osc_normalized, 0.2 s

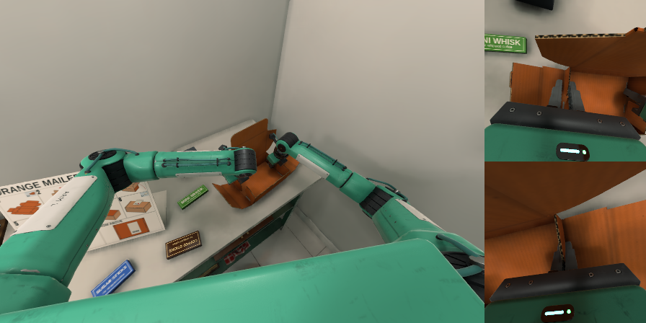R 649 -252 17, 24 12 -96, 46 -89 1, 2. L 537 -44 113, 42 13 -90, 44 -89 8, 13. Base. Head -9 49. Camera 131 -15 674, 65 -10 -75, -15 -99 0

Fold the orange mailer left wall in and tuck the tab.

[0.000, 0.000, 0.000, 0.000, 0.000, 0.000, 0.99, -0.113, 0.236, 0.154, -0.277, -0.113, 0.019, 0.76, 0.000, 0.000, 0.000, 0.000, 0.000]
